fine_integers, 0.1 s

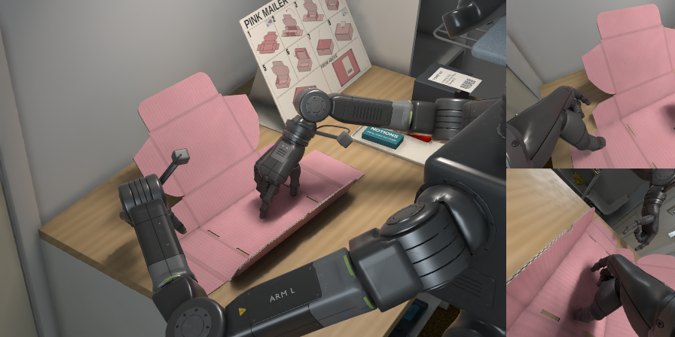R 509 -46 16, 8 1 -100, -1 100 1, 59, tips 17 -4 124, 16 96 125, 6 43 74, -10 40 66, -21 39 59. L 594 194 71, -9 -50 -86, -100 8 6, 50, tips 15 -3 125, 15 -91 126, 6 -44 74, -10 -40 66, -22 -39 60. Base. Camera -302 944 1044, 54 -60 -59, -75 -67 0
50855,-4629,1597,-219,30597,107,5872,1703,-399,12379,1607,9614,12544,625,4333,7438,-986,3980,6570,-2135,3881,5931,59357,19352,7066,18352,-19585,4310,4951,1545,-279,12468,1522,-9094,12568,625,-4367,7433,-1015,-4016,6611,-2166,-3910,5962,0,0,0

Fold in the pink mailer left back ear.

50492,-4772,-51,-89,30732,9,5627,2421,-1,12488,1637,9886,12503,626,4334,7476,-992,3987,6604,-2151,3882,5962,59465,18407,5782,18349,-19579,4299,4974,1536,-255,12463,1527,-9031,12554,625,-4368,7486,-1027,-4035,6551,-2122,-3910,5957,-22,-8,3
